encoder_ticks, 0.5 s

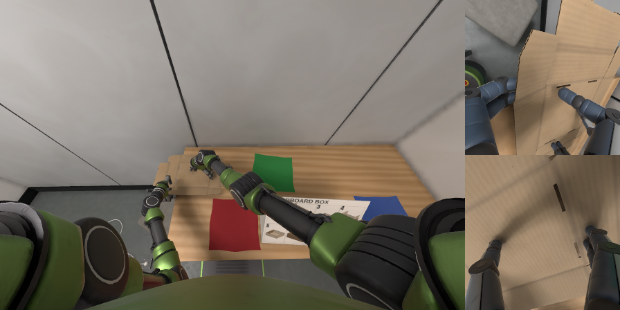R joints -37 41 27 34 -39 126, 570 197 17, 0 0 -100, -35 -94 0, 126, tips 0 -76 145, 12 74 147, -12 74 147. L joints 33 -15 97 58 -35 112, 465 369 20, 42 0 -91, 91 0 42, 46, tips 0 31 129, 12 -31 131, -12 -33 132. Torso joints 693. Base. Camera 103 0 907, 56 0 -83, -1 -100 0
1627,2520,2359,2434,1608,3483,126,0,-76,145,12,74,147,-12,74,147,2422,1874,3148,2703,1646,3326,46,0,31,129,12,-31,131,-12,-33,132,693,0,0,2048

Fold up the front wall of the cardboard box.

1625,2529,2327,2443,1621,3469,117,0,-74,146,12,68,149,-12,67,149,2413,1878,3166,2651,1635,3383,42,0,31,129,12,-30,131,-12,-26,128,692,0,0,2048
